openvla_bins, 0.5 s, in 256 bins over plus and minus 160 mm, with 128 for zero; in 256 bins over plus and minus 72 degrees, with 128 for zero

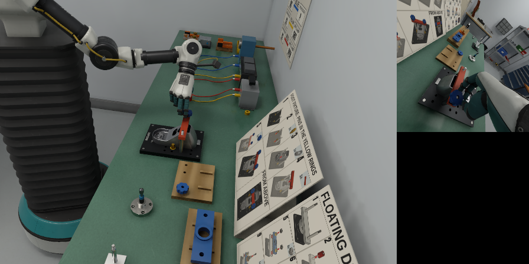R -53 -76 1075, -11 81 58, -17 55 -81, 6, tips 4 40 119, 25 67 125, 5 55 120, -10 43 56, -22 42 51. Base. Camera 1511, 10 -80 -59

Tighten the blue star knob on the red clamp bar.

128 129 128 128 128 128 0 125 111 138 129 139 133 128 137 132 128 127 130 128 127 130 128 128 128
